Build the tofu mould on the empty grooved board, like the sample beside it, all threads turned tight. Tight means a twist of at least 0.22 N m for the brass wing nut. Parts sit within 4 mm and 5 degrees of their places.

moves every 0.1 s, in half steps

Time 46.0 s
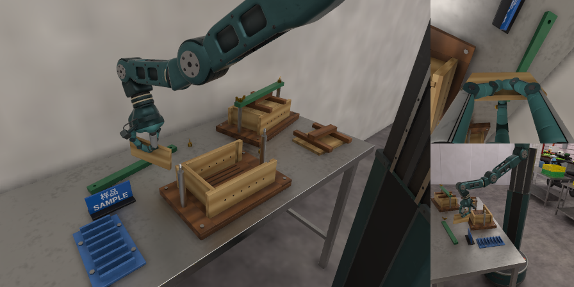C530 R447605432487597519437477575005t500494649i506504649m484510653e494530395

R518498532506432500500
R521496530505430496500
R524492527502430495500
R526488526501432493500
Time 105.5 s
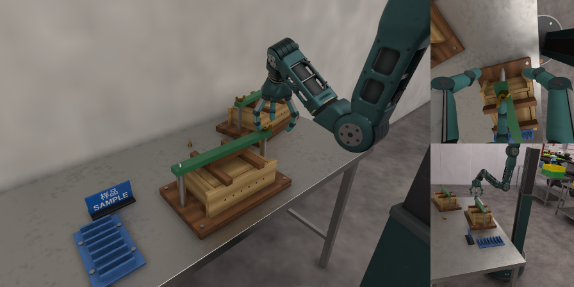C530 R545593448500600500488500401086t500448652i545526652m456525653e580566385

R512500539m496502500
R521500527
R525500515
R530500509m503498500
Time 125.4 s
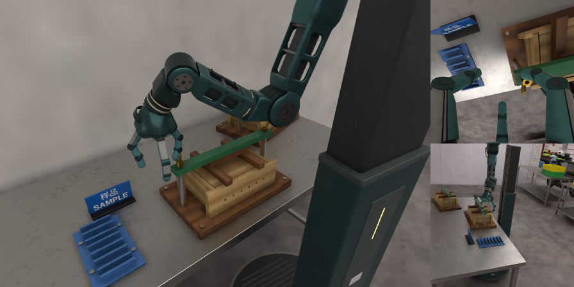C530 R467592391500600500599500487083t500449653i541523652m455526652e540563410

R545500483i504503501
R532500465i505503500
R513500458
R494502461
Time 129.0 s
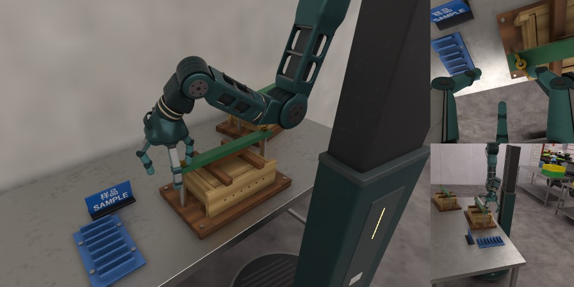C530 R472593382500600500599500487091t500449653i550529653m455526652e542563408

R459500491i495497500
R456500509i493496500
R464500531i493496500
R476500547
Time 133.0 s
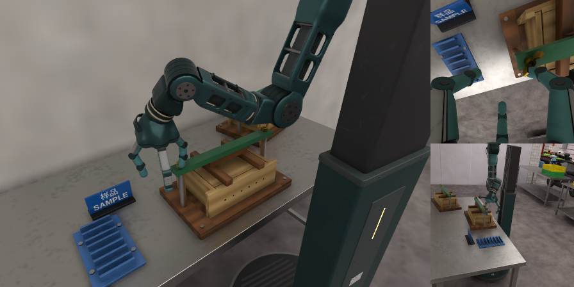C530 R468593382502600500598498482089t500449653i547527652m455526652e537561406

Ri475485495
hold
R475498504t500494500i479488497m495503500
R488498496t500489500i485491499m490506500
R502496490t500484500i491495501m486508500
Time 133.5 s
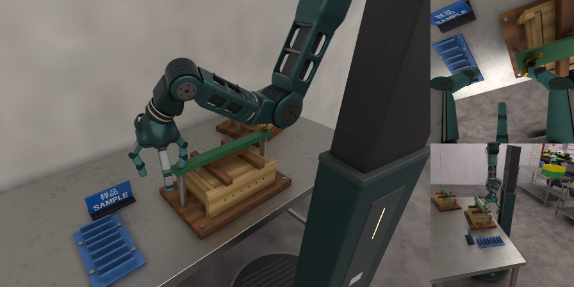C530 R468593382501600500599499483094t500444653i546527652m451528653e538561406

R510492489t500484500i498499503m486508500
R512482492i502501503
R509464495i506504502
R503442494i512507499
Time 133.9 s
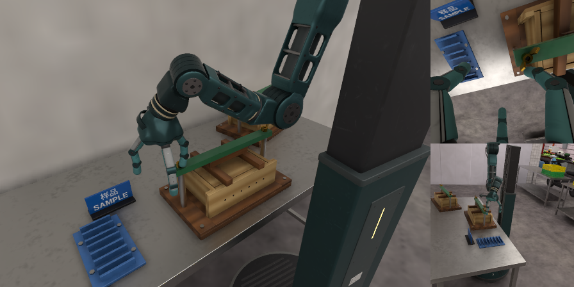C530 R470589380500600500599500486116t500428653i547527656m438536653e539562406

R491420490i514508498
R482406485i512507497
R477404478
R480414476
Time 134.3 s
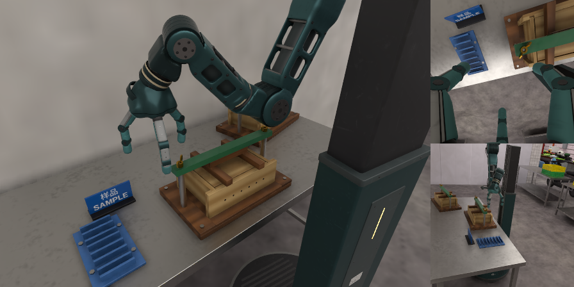C530 R467572377500600500599500487127t500428653i561535653m438536653e529556400

R487434484
R493458491
R496480497
hold
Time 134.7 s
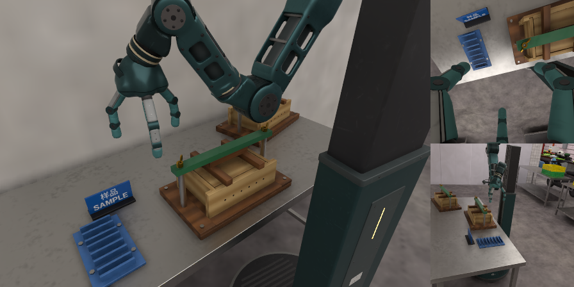C530 R466562374500600500599500487128t500428653i562536653m438536653e522552395

hold
R500502500
hold
hold
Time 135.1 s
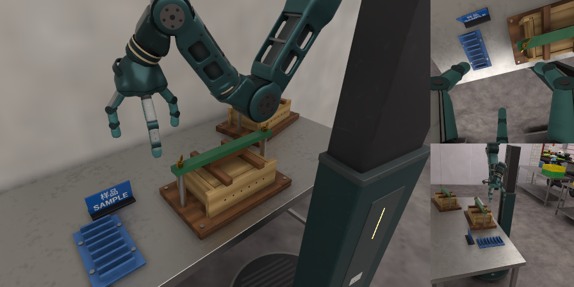C530 R465562375500600500599500487128t500428653i563536653m438536653e522552395

hold
R500500500
hold
hold
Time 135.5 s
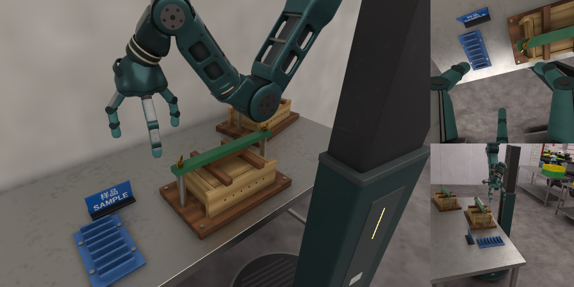C530 R465562375500600500599500487128t500428653i563536653m438536653e522552395

hold
hold
hold
hold
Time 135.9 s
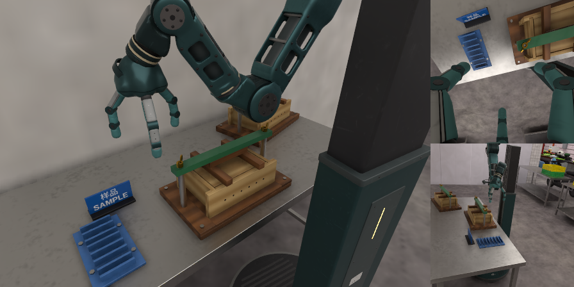C530 R465562374500600500599500487128t500428653i563536653m438536653e522552395

done
